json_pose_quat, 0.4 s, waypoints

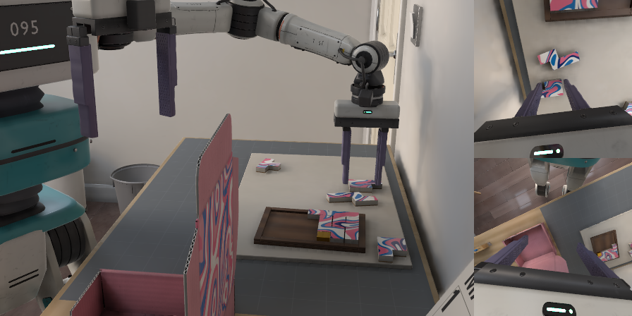R 372 12 282, 0 0 -100, 0 100 0, 128. L 427 589 39, 0 0 -100, -83 -56 0, 57. Base. Camera 1004 -509 491, -61 72 -32, 77 64 0
{"right": {"position": [0.372, 0.012, 0.282], "rotation": [0.000, 0.000, -1.000, 0.000], "gripper": 0.128}, "left": {"position": [0.427, 0.589, 0.039], "rotation": [0.001, 0.883, -0.470, -0.002], "gripper": 0.057}, "base": [0.000, 0.000, 0.000]}

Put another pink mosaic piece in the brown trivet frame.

{"left": {"position": [0.427, 0.589, 0.027], "rotation": [0.000, 0.884, -0.467, -0.001]}}
